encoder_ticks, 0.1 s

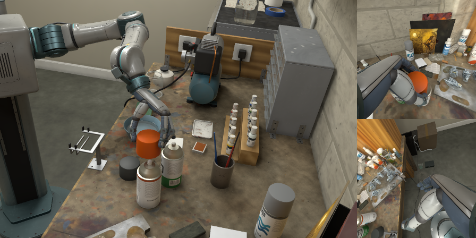R joints 152 55 59 120 83 80 -63, 494 -90 293, 30 72 -62, 49 -68 -55, 93, tips 15 -10 122, 21 103 119, 4 105 123, -13 105 119, -28 101 98. L joints 127 66 60 99 -92 -66 116, 657 316 201, 40 -39 -83, -68 -73 1, 60, tips 15 -8 122, 21 -82 123, 4 -84 123, -13 -81 120, -28 -101 98. Torso joints 669. Camera 1269 18 728, -70 44 -56, 48 87 8
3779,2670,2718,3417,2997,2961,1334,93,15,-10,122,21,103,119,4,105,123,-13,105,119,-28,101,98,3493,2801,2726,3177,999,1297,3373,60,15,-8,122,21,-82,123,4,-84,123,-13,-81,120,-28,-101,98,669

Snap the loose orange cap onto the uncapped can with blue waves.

3779,2670,2718,3417,2998,2961,1333,93,15,-10,122,21,103,119,4,105,123,-13,105,119,-28,101,98,3465,2742,2718,3117,991,1336,3372,46,14,-24,120,20,-75,123,4,-77,123,-12,-79,120,-28,-101,98,669
